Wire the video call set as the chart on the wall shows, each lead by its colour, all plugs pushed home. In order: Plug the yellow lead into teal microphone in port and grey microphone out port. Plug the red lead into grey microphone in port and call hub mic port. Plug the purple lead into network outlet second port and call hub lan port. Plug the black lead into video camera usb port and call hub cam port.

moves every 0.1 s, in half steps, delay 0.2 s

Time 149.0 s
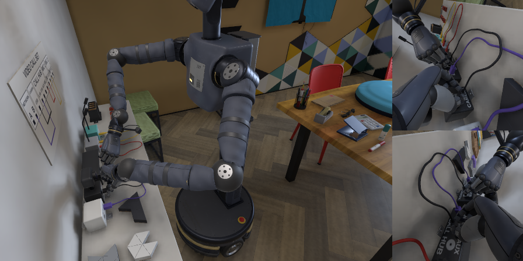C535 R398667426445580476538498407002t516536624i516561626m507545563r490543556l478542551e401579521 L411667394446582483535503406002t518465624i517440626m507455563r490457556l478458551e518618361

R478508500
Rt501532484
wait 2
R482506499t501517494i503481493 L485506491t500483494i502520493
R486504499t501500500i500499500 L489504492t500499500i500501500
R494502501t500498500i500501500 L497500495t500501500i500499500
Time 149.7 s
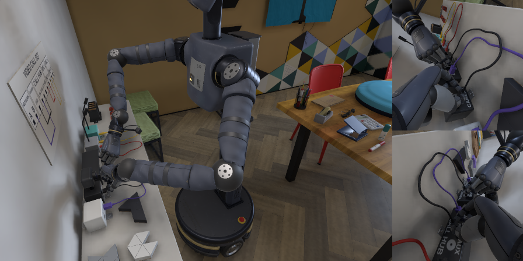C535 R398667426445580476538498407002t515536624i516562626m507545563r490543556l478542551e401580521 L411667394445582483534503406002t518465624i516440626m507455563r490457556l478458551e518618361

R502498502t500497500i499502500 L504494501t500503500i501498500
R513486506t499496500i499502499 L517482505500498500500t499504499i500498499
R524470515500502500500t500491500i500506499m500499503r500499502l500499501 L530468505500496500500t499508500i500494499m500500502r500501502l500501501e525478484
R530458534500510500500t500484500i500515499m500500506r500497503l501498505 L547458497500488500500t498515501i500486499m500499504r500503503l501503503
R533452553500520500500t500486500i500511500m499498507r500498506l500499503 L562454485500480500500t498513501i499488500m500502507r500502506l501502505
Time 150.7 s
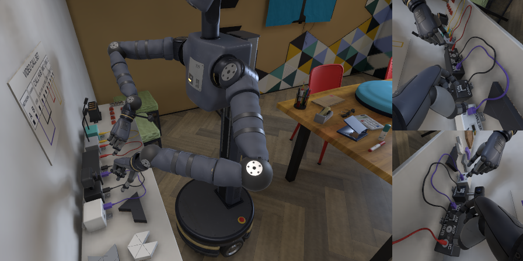C535 R408653445440580490513498401028t515517624i515578625m506543572r490540562l479539557e400572536 L432652386451581468558503418028t515483624i515423626m507457573r490459562l479461556e544606353

R516482544502520500500r500500502l500500501 L538482481500482500500r500500502l500500502
R506492521r500500502l500500502 L516492489500490498500
Rr500500502 Lr500500502
L500500500
hold
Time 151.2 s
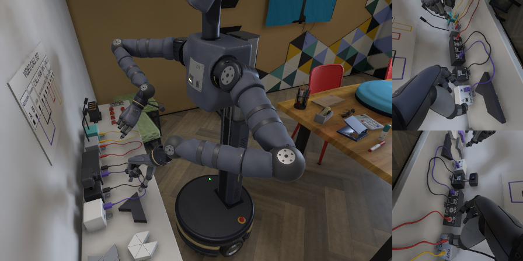C535 R413646459440580502495498400028t515517624i515577625m506543574r490540565l479539559e401572542 L444646381458581460571503430029t515483624i515423626m507456574r490459565l478461559e554599352

hold
hold
hold
hold
hold
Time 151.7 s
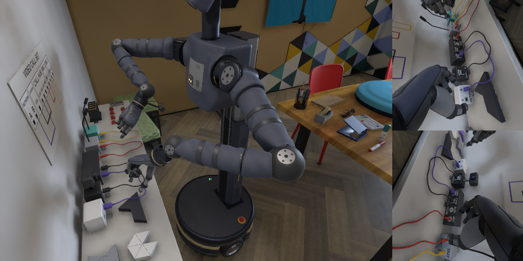C535 R413647459440580502495499400028t515517624i515577625m506543574r490540566l479539560e401572542 L445647381458582460571503430029t515483624i515423626m507456574r490459566l478461559e554599352

hold
hold
hold
hold
hold
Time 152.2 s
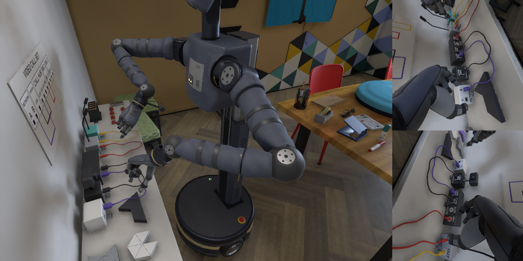C535 R413647459439580502495499400028t515517624i515577625m506543574r490540566l479539560e401572541 L444647381458582460571503430029t515483624i515423626m507456574r490459566l478461559e554599352

done
